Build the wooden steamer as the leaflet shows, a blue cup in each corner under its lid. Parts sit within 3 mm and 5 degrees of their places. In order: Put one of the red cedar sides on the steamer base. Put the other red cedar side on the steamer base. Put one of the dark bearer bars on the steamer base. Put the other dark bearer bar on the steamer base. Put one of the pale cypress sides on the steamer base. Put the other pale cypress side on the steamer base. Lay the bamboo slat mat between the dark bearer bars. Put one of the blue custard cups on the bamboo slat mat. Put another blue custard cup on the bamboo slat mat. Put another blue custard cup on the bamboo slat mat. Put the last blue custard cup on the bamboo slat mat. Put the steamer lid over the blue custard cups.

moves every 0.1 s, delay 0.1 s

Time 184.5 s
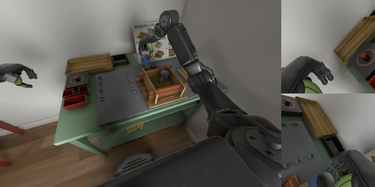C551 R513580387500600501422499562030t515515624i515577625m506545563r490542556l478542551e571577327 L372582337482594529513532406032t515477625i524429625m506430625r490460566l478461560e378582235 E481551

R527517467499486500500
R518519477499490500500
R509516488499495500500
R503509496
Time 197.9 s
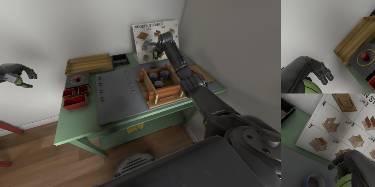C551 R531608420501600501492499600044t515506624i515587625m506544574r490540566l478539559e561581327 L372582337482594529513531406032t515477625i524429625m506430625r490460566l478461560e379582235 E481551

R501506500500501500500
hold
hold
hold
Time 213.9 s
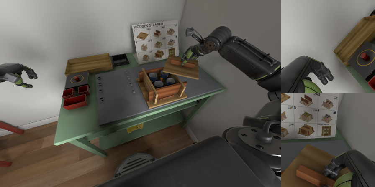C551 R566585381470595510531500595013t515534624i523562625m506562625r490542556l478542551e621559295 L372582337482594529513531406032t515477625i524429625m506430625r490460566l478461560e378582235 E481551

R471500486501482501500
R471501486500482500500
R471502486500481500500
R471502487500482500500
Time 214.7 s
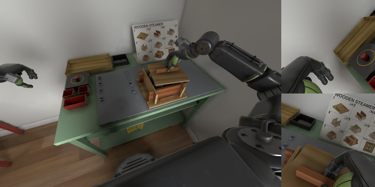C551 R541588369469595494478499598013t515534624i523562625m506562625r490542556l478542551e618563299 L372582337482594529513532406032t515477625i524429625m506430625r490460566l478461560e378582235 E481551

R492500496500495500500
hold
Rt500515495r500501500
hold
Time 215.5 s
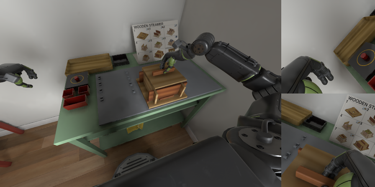C551 R537589367469595491469499595013t514534624i523562625m506562625r490543556l478542551e616564301 L372582337482594529513531406032t515477625i524429625m506430625r490460566l478461560e378582235 E481551

R500503499502502501500
R500506499
R500507499500501500500
R500506499
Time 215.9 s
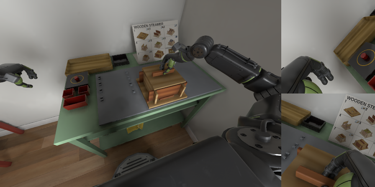C551 R537591367468595493471497596013t514534624i523562625m506562625r490543556l478542551e617564300 L372582337482594529513531406032t515477625i524429625m506430625r490460566l478461560e378582235 E481551

R500505499
R500504499
R500502499
R500500499
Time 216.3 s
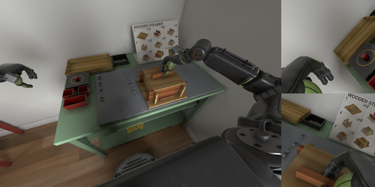C551 R537594367469595492471498596013t514534624i523562625m506562625r490543556l478542551e617565299 L372582337482594529513531406032t515477625i524429625m506430625r490460566l478461560e378582235 E481551

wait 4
R500499499
hold
hold
R500500499t501507498i500496499m500495498
Rt500499500i500499500m500499500
Rt500498500i500502500m500502500
Rt500496500i500505500m500505500
Rt500492500i500509500m500509500r500499502l500499501
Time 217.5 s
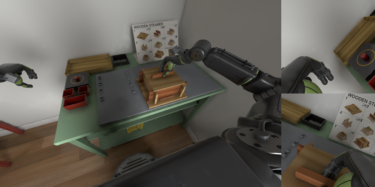C551 R537594368469595493471498596016t514531624i523562625m506563626r490543556l478542551e617565300 L372582337482594529513532406032t515477625i524429625m506430625r490460566l478461560e378582235 E481551

Rt501492500i500507500m500507500r500497503l501498505
Rr500498506l500499503
Rt501498500r500499504l501498505
R501494499l500500503
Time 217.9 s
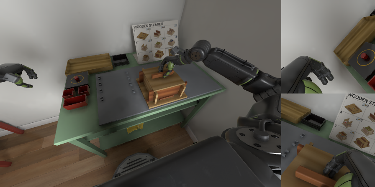C551 R537594368469595493471498596032t515524624i523570625m506571625r490540559l478541554e617565300 L372582337482594529513531406032t515477625i524429625m506430625r490460566l478461560e378582235 E481551

R501486499r500500502l500500502
R501480502503500498500r500500502l500500502
R501479507506499496500r500500502
R501483512509497493500r500500502
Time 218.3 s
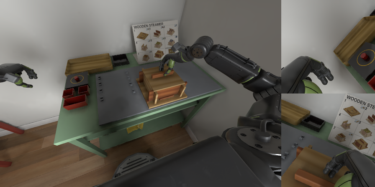C551 R537590368470595494471497596033t515523624i523571625m506571625r490540563l478540557e617564300 L372582337482594529513532406032t515477625i524429625m506430625r490460566l478461560e378582235 E481551

R502488517511496491500r500500502l501500501
R503491520513496491500r500500502
R504493523513496491500l501499501
R504494525513495491500
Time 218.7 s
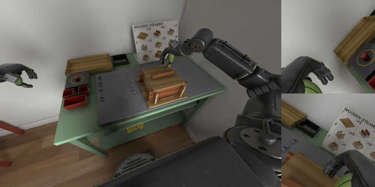C551 R538585376481598508466486593033t515523624i523571625m506571625r490540565l479540559e614565304 L372582337482594529513531406032t515477625i524429625m506430625r490460566l478461560e378582235 E481551

R504494528513495491500
R505495528513495491500
R505496526512495492500
R504497520510496494500
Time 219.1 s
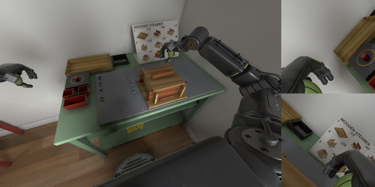C551 R541582388493597525456475586033t515523624i523571625m506571625r490540566l479539560e610566308 L372582337482594529513532406032t515477625i524429625m506430625r490460566l478461560e378582235 E481551

R503497513507497496500
R501498506504498498500
hold
R500499499
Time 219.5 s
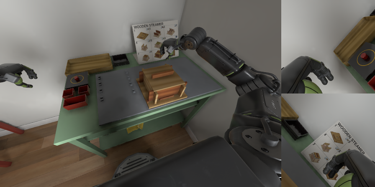C551 R542582395498594535450469581033t515523624i523571625m506571625r490540566l479539560e608567309 L372582337482594529513532406032t515477625i524429625m506430625r490460566l478461560e378582235 E481551

hold
hold
hold
hold
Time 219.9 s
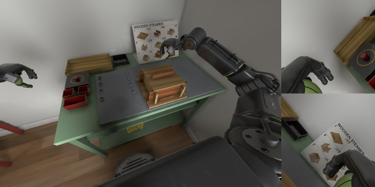C551 R542582395498594535450469581033t515523624i523571625m506571625r490540566l479539560e608567309 L372582337482594529513531406032t515477625i524429625m506430625r490460566l478461560e378582235 E481551

hold
hold
hold
hold
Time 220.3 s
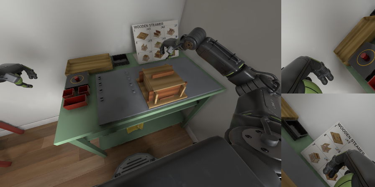C551 R542582395498594535450469581033t515523624i523571625m506571625r490540566l479539560e608567309 L372582337482594529513531406032t515477625i524429625m506430625r490460566l478461560e378582235 E481551

done
